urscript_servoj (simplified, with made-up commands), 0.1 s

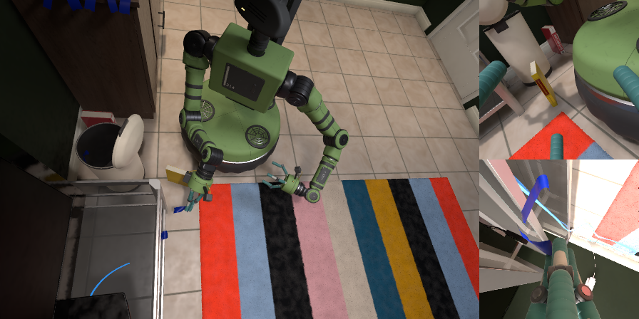R joints 33 -8 -38 94 -18 -86 151, 601 12 367, 76 -3 -65, -58 41 -70, 3. L joints -10 61 -16 83 -34 91 -114, 295 261 310, -9 -99 -7, -100 8 5, 102. Torso joints 163. Camera 785 84 1318, -44 3 -90, -36 91 21
right: servoj([0.5681, -0.1477, -0.6567, 1.6351, -0.3189, -1.5048, 2.6288])
right: rq_move(247)
left: servoj([-0.1677, 1.0576, -0.2796, 1.4546, -0.5901, 1.5836, -1.9884])
left: rq_move(0)
set_torso([0.163])

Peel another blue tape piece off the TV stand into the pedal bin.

right: servoj([0.6179, -0.0298, -0.8360, 1.7687, -0.3123, -1.6180, 2.3295])
right: rq_move(255)
left: servoj([-0.1691, 1.0589, -0.2787, 1.4564, -0.5893, 1.5826, -1.9879])
